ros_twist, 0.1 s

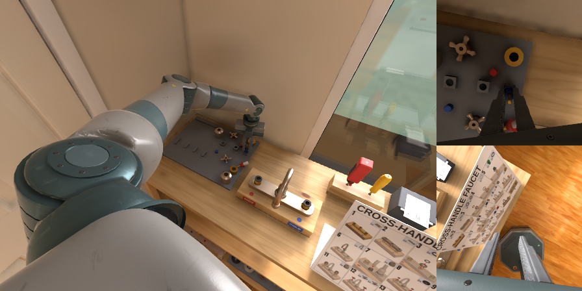R 463 -276 407, 0 0 -100, -82 -58 0, 40. L 661 450 51, 0 0 -100, 57 -82 0, 16. Base. Head 47 48. Camera 110 58 815, 45 49 -75, 73 -68 0

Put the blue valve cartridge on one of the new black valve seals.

right_twist: {linear: {x: 0.000, y: 0.000, z: 0.000}, angular: {x: 0.00, y: 0.00, z: 0.00}}
right_gripper: {position: 0.040}
left_twist: {linear: {x: 0.004, y: -0.005, z: 0.141}, angular: {x: 0.00, y: 0.00, z: 0.00}}
left_gripper: {position: 0.008}
cmd_vel: {linear: {x: 0.000, y: 0.000}, angular: {z: 0.00}}
head: {pan: 0.00, tilt: 0.00}
